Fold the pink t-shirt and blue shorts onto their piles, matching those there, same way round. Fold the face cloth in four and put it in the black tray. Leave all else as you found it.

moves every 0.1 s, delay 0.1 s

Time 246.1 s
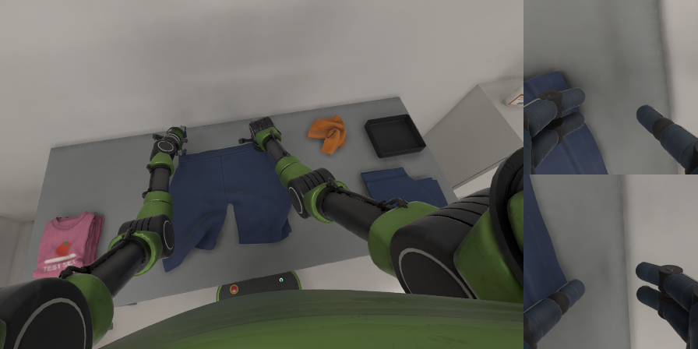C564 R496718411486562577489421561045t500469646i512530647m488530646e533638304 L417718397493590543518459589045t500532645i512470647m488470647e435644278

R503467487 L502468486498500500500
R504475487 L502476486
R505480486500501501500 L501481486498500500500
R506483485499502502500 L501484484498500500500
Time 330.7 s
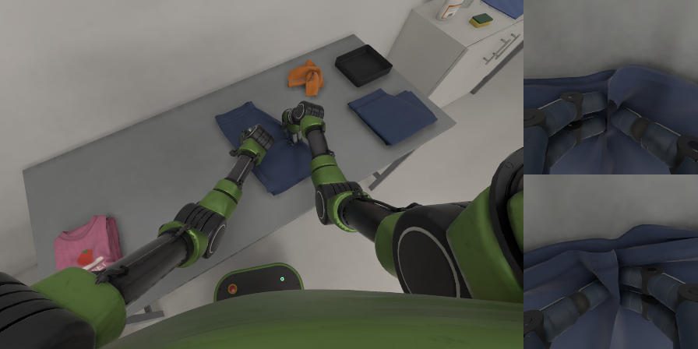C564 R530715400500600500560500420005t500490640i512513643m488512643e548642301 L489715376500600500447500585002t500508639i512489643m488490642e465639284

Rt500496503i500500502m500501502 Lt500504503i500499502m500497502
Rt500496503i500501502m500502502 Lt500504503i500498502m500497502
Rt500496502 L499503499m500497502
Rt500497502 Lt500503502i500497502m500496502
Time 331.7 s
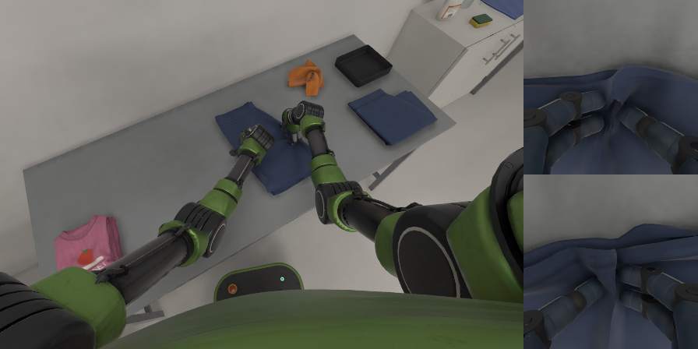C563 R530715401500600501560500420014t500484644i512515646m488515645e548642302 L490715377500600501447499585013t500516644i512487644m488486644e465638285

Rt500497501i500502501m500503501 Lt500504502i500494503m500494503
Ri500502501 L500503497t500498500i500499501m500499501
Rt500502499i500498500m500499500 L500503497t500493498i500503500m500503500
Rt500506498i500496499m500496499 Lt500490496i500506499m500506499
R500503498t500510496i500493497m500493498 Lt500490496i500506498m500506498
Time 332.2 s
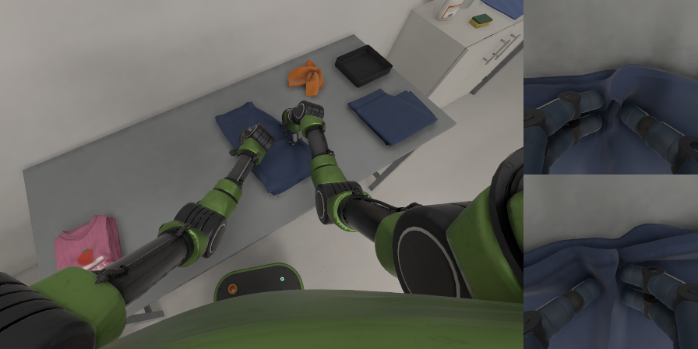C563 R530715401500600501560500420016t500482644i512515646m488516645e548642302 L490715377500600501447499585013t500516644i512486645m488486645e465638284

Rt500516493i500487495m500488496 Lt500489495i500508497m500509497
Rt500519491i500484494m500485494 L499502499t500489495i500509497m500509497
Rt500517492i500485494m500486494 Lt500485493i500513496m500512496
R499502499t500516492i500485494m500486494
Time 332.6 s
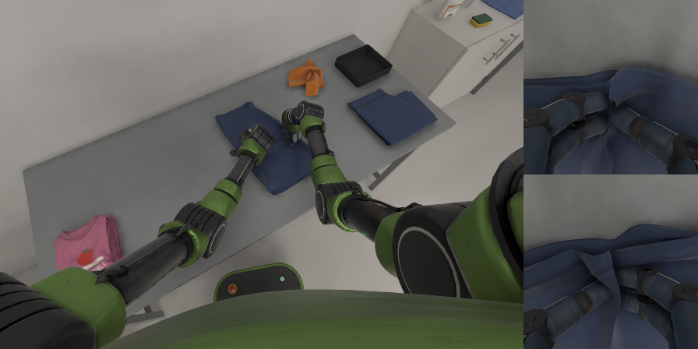C564 R530715401500600500560500420001t500492641i512510644m488510643e548642302 L490715376500600500447500585000t500508641i512490644m488491643e465639284

L499503499
R500503499t500515493m500487495 L499503499t500489495i500512495
Rt500514493i500486494 Lt500491497i500510496m500508497
Rt500515492i500485494 Lt500489495i500512495m500510496
Rt500516491i500484493m500485493 Lt500484492i500516493m500514494
Rt500517491 Lt500484491i500517493m500515493
L499502499t500483491
Li500517492
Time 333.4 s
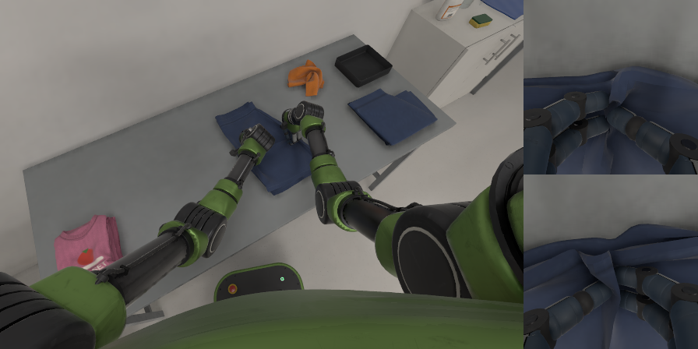C563 R530715401500600500560500420000t500493641i512510644m488509644e548642302 L490715377500600500447500585000t500505641i512491645m488493644e465638285

hold
R500502499 Li500517492m500515493
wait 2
R500500499 L498501498
R500498499 L498498498
R500494499i500484493 L498495498
R500490499 L499491499i500517492
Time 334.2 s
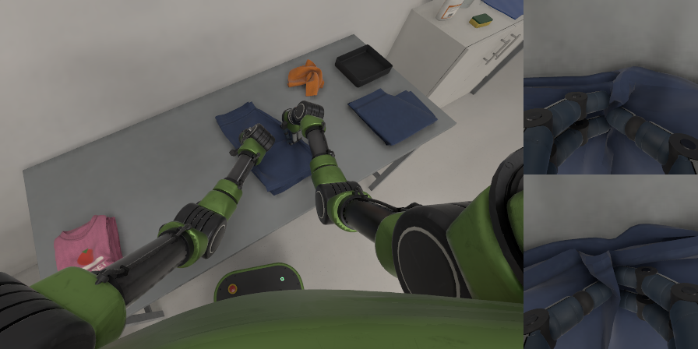C564 R530715400500600500560500420000t500493641i512509644m488509644e548642302 L490715376500600500447500585000t500505641i512491644m488493644e465639284

R500486499 L499487499
R500483499 L500484498
R500482499i500484493m500485494 L499483498t500483490
R500483499 L499483499499500500500
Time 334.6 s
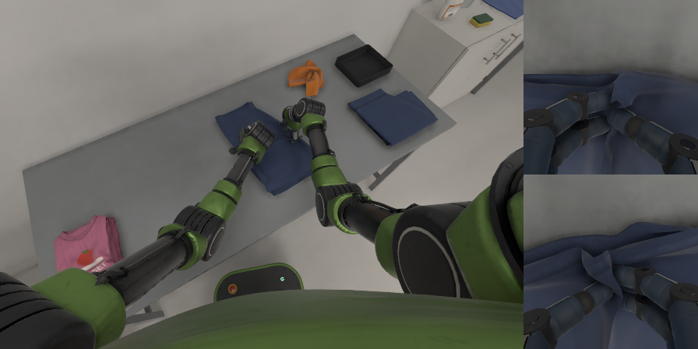C564 R530710400500600500560500420000t500493641i512508644m488508644e548643300 L490710376500600501447500585000t500505641i512492644m488494644e464640282

R500484499t500517491 L499484499
R500486499 L500485499
R500488499i500484493 L499488499
R500490499500500501500m500485493 L499491499
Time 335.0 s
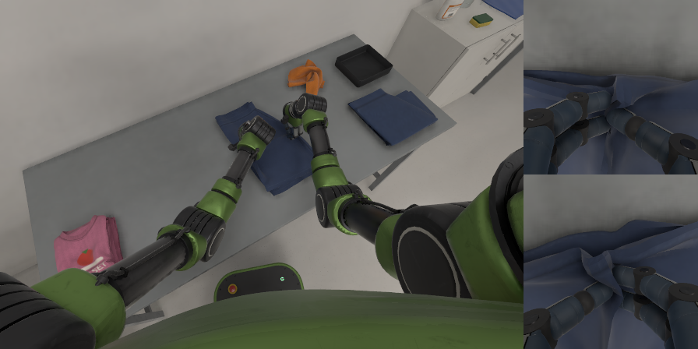C564 R530705400500600500560500420000t500493641i512508644m488507644e548643299 L490705376500600500447500585000t500505641i512492644m488494644e464640282

hold
hold
Rt500518490
Ri500483492
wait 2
R498503498
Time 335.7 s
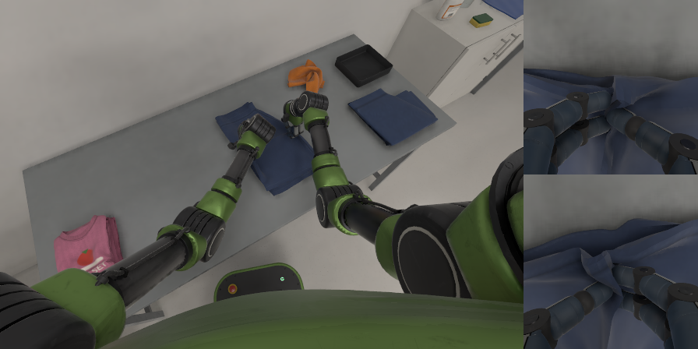C564 R530704400499600500560500420000t500493641i512508644m488507644e548643299 L490704376500600499447500585000t500505641i512492644m488494644e464640282

R496507497
R493514496500501499500
R492517495
R492518494
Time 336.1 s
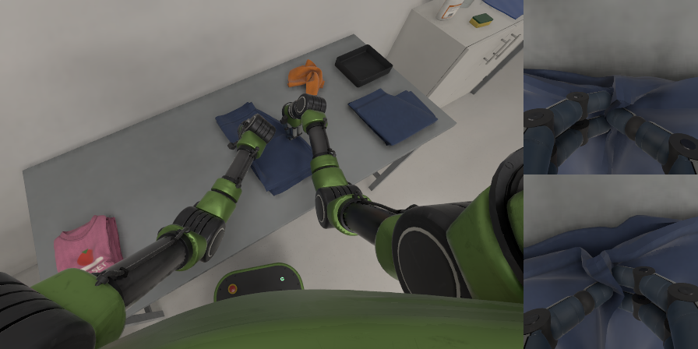C564 R529707399500600500560500420000t500493641i512508644m488506644e548643299 L489704376500600499447500585000t500505641i512492644m488494644e464640282

R493515494
R495509496
R496504497t500516492i500485493m500488494
Rt500510496i500490496m500493497
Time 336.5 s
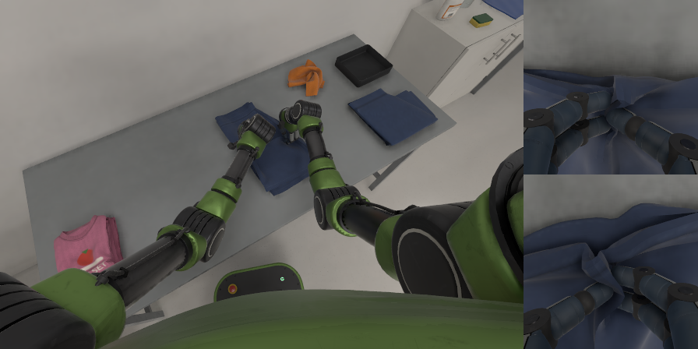C564 R527712398500600500559500420000t500493641i512508644m488506644e547644298 L489704376500600499447500585000t500505641i512492644m488494644e464640282

Rt500508497i500492497m500495498
Rt500503499i500496498m500498499
Rt500495502i500503501m500505501
Rt500490504i500507502m500509502
Rt500489503i500508501m500510502
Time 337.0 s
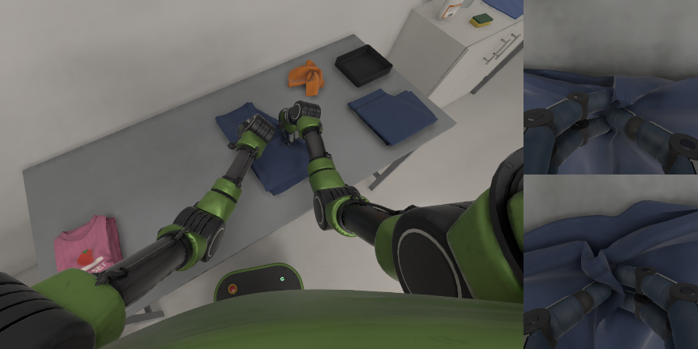C564 R526712398500600500559500420002t500491643i512510645m488509645e547644298 L490704376500600499447500585000t500505641i512492644m488494644e464640282

Ri500506501m500506501
Rt500497501
hold
Rt500497500i500504500m500504500
hold
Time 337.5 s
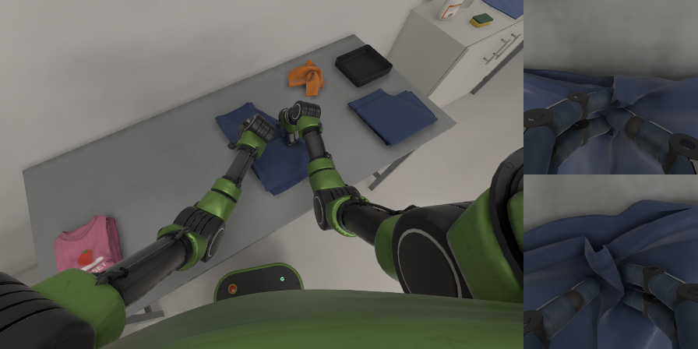C564 R526712398500600500559500420018t500481646i512517647m488517646e547644298 L490704376500600499447500585000t500505641i512492644m488494644e464640282

hold
Ri500501500
Rt500496500i500504500m500505500
R499498499m500504500
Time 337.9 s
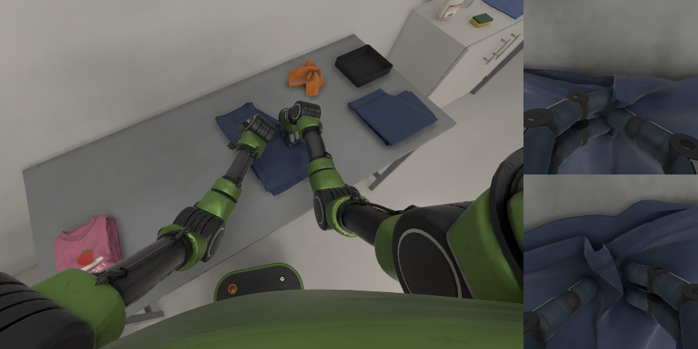C564 R526712398500600500559500420025t500478645i512521647m488520646e547644298 L490704376500600499447500585000t500505641i512492644m488494644e464640282

Rt500496500i500504500m500504500
R500496499t500495500i500505500m500505500
R500495499
R500494499t500495500i500505500m500505500
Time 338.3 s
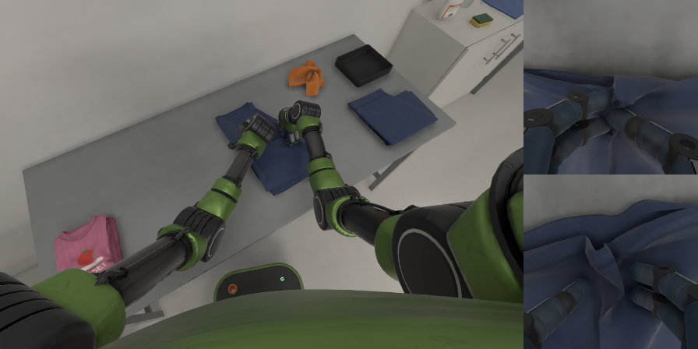C564 R526711398500600500559500420036t500473646i512526647m488526646e547644298 L490704376500600499447500585000t500505641i512492644m488494644e464640282

R501493499m500504500
R504489501t500497500i500503500m500504500
R508485503i500502500
R512484506m500501500
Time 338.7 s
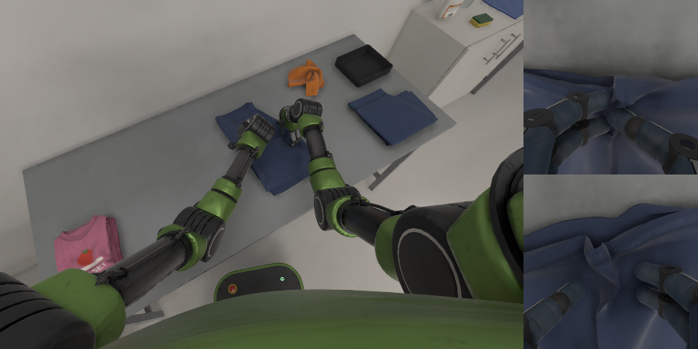C564 R527709398500600500559500420045t500469646i512530647m488531646e547644298 L490704376500600499447500585000t500505641i512492644m488494644e464640282

R514487508
R516493509
R516498508
R513502506
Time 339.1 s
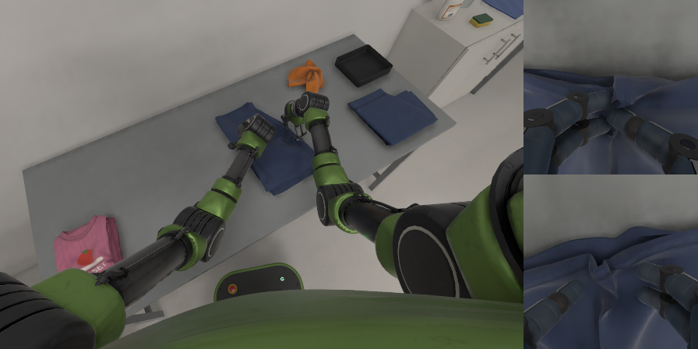C564 R533705401500600500559500420046t500468646i512531647m488531646e549643300 L490704376500600499447500585000t500505641i512492644m488494644e464640282

R510503505
hold
hold
R500499499
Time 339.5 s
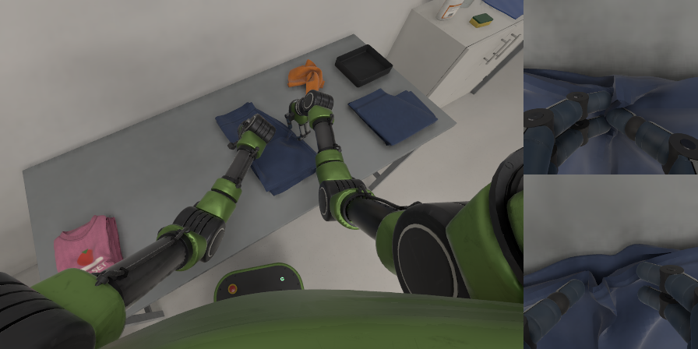C564 R536707403500600500559500420046t500468646i512531647m488531646e550642303 L489704376500600499447500585000t500505641i512492644m488494644e464640282

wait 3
R502500501499500500500
R505500502499499501500
R508501504499499502500
R510503505498500503500
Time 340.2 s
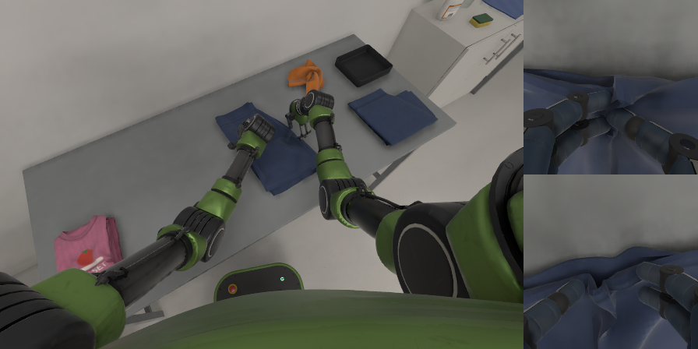C564 R537707404500600499560499420046t500468646i512531647m488531646e550641304 L490704376500600499447500585000t500505641i512492644m488494644e464640282

R510505505498500503500
R508507504497500504500
R505510502496499505500
R502512500496500505500
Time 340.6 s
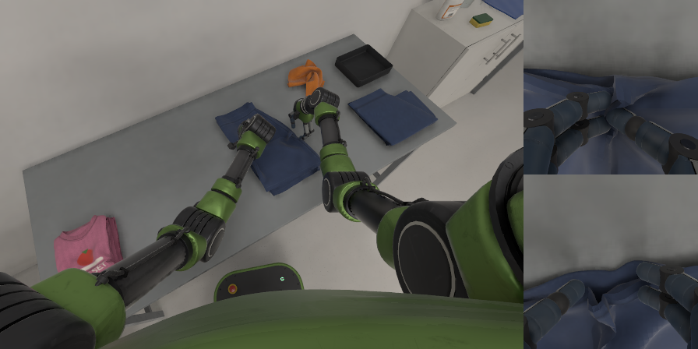C564 R540709406495600496560500420046t500468646i512531647m488531646e553638309 L489704376500600499447500585000t500505641i512492644m488494644e464640282

R498510498497500504500
R494508496498500503500
R492504494
R490502493
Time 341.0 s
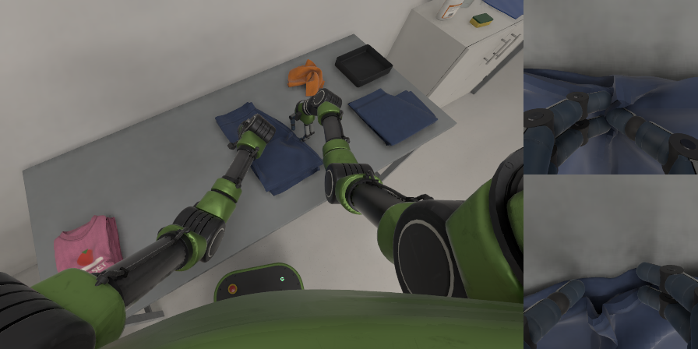C564 R540713405491599492560499420046t500468646i512531647m488531646e553636311 L489704376500600499447500585000t500505641i512492644m488494644e464640282

R490500493
R492499495
R495499496
hold
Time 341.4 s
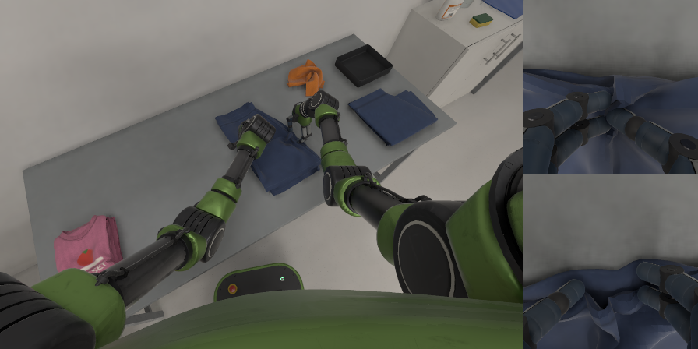C564 R537713404490599492560500420046t500468646i512531647m488531646e552637310 L489704376500600499447500585000t500505641i512492644m488494644e464640282

hold
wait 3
R499500499
R499501498
R499502498
